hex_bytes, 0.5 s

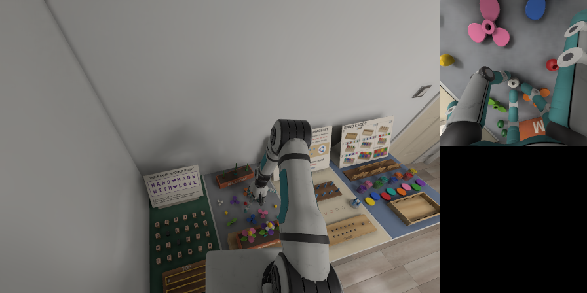R 216 994 522, 0 100 0, -55 0 84, 29, tips 0 -23 147, 113 -37 129, 13 18 147, -13 18 147, -113 -37 129. Base. Camera 1009, 0 73 69, 100 0 0

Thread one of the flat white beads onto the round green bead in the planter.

8067FC806800800800E0D80083F7FB8008008007D77C87F98287C87FE800800800800800800
